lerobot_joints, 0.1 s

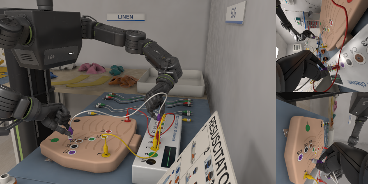R joints 49 90 -78 114 147 -38 -153, 415 -287 113, 67 31 -67, -42 91 0, 2, tips 14 28 105, 13 48 105, 6 37 53, -8 36 47, -18 35 43. L joints 81 5 -100 44 -29 50 36, 628 -104 133, 52 -54 -66, 72 69 0, 1, tips 15 -30 105, 13 -50 106, 5 -38 53, -9 -36 47, -19 -35 43. Torso joints 730. Base. Camera 883 -740 431, -44 85 -30, 89 46 0
{"right_j1.pos": 49.3, "right_j2.pos": 89.5, "right_j3.pos": -77.6, "right_j4.pos": 113.6, "right_j5.pos": 147.2, "right_j6.pos": -38.3, "right_j7.pos": -152.9, "right_grip.pos": 2, "right_thumb_x.pos": 13.6, "right_thumb_y.pos": 28.5, "right_thumb_z.pos": 104.5, "right_index_x.pos": 13.3, "right_index_y.pos": 48.4, "right_index_z.pos": 105.5, "right_middle_x.pos": 5.8, "right_middle_y.pos": 37.5, "right_middle_z.pos": 53.0, "right_ring_x.pos": -8.5, "right_ring_y.pos": 36.1, "right_ring_z.pos": 47.3, "right_little_x.pos": -18.1, "right_little_y.pos": 35.0, "right_little_z.pos": 43.0, "left_j1.pos": 80.5, "left_j2.pos": 5.5, "left_j3.pos": -100.2, "left_j4.pos": 44.4, "left_j5.pos": -28.7, "left_j6.pos": 50.0, "left_j7.pos": 35.6, "left_grip.pos": 2, "left_thumb_x.pos": 14.6, "left_thumb_y.pos": -29.6, "left_thumb_z.pos": 104.5, "left_index_x.pos": 13.1, "left_index_y.pos": -49.6, "left_index_z.pos": 105.7, "left_middle_x.pos": 5.3, "left_middle_y.pos": -37.8, "left_middle_z.pos": 52.8, "left_ring_x.pos": -8.6, "left_ring_y.pos": -35.8, "left_ring_z.pos": 47.0, "left_little_x.pos": -18.6, "left_little_y.pos": -35.2, "left_little_z.pos": 43.0, "t1.pos": 729.7, "forward.pos": 0.0, "left.pos": 0.0, "turn_left.pos": 0.0}

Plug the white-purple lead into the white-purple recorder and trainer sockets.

{"right_j1.pos": 47.5, "right_j2.pos": 87.9, "right_j3.pos": -78.8, "right_j4.pos": 111.6, "right_j5.pos": 148.6, "right_j6.pos": -36.9, "right_j7.pos": -157.5, "right_grip.pos": 0, "right_thumb_x.pos": 15.1, "right_thumb_y.pos": 39.5, "right_thumb_z.pos": 101.1, "right_index_x.pos": 15.2, "right_index_y.pos": 36.5, "right_index_z.pos": 101.2, "right_middle_x.pos": 5.8, "right_middle_y.pos": 37.5, "right_middle_z.pos": 53.3, "right_ring_x.pos": -8.6, "right_ring_y.pos": 36.3, "right_ring_z.pos": 47.0, "right_little_x.pos": -17.8, "right_little_y.pos": 35.0, "right_little_z.pos": 43.0, "left_j1.pos": 77.9, "left_j2.pos": 4.3, "left_j3.pos": -99.4, "left_j4.pos": 41.6, "left_j5.pos": -28.4, "left_j6.pos": 49.7, "left_j7.pos": 33.7, "left_grip.pos": 1, "left_thumb_x.pos": 14.1, "left_thumb_y.pos": -37.1, "left_thumb_z.pos": 102.0, "left_index_x.pos": 14.6, "left_index_y.pos": -42.1, "left_index_z.pos": 103.2, "left_middle_x.pos": 5.3, "left_middle_y.pos": -37.8, "left_middle_z.pos": 52.7, "left_ring_x.pos": -8.7, "left_ring_y.pos": -35.9, "left_ring_z.pos": 46.7, "left_little_x.pos": -18.1, "left_little_y.pos": -34.7, "left_little_z.pos": 43.2, "t1.pos": 729.8, "forward.pos": 0.0, "left.pos": 0.1, "turn_left.pos": 0.0}
